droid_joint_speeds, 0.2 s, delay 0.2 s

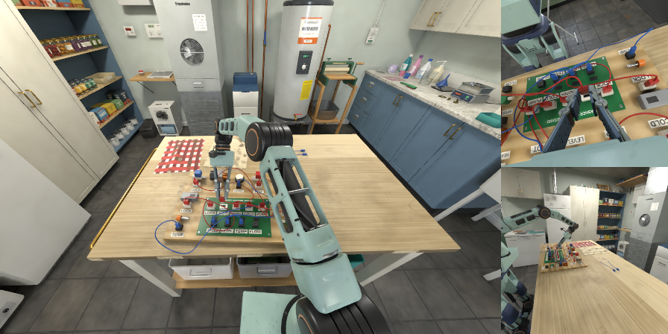R joints -19 62 15 56 5 99 29, 441 289 106, -64 -2 -77, -3 100 0, 21. Torso joints 411. Base. Camera 3 140 673, 73 5 -68, 6 -100 0

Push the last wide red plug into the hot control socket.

[0.00, 0.06, -0.01, 0.01, -0.01, -0.07, -0.02, 1.00, 0.000, 0.000, 0.000, 0.00]
